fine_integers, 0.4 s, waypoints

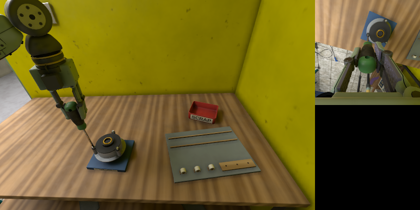R 605 197 247, 0 0 -100, 54 -84 0, 31. Base. Camera 359 -165 511, 75 30 -58, 33 -94 -6
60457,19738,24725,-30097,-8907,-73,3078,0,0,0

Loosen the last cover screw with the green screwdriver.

60698,19411,24430,-22670,-21760,-42,2162,1,-8,0
